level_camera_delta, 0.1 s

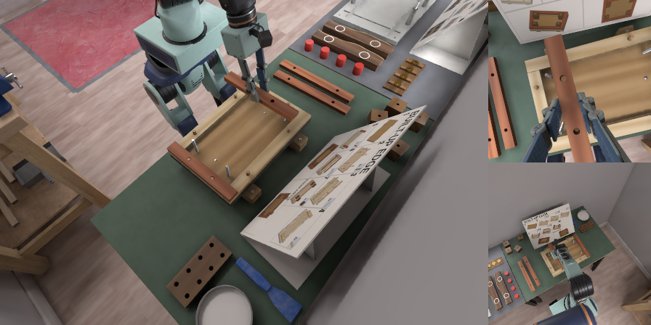R 12 533 522, 18 97 -17, -66 -1 -75, 31. Base. Camera 706, -4 87 49, 100 5 0

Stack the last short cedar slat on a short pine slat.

R535510537501500499469 B500500500
